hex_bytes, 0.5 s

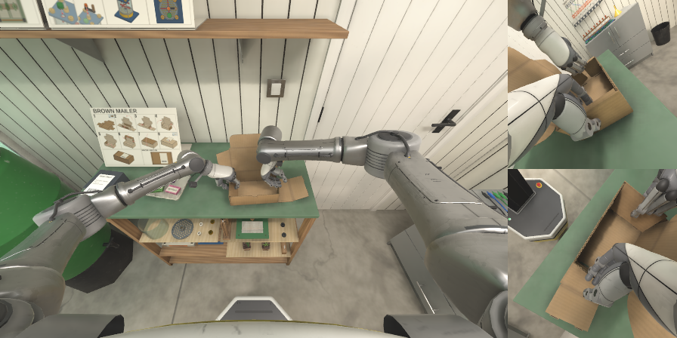R 123 611 475, 69 72 -1, -72 69 -3, 14, tips 16 35 134, 25 66 135, 7 66 135, -11 67 131. L -102 651 473, 17 98 5, -98 17 -11, 7, tips 17 -37 132, 19 -71 133, 7 -49 66, -11 -46 61. Base. Head 0 48. Camera 696, 0 74 67, 100 0 0

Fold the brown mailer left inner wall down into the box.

7FC802802800800800D228008008008008008008008008008008008008017DB793553604863FE9800800800800800800800800800800800800800800800800800
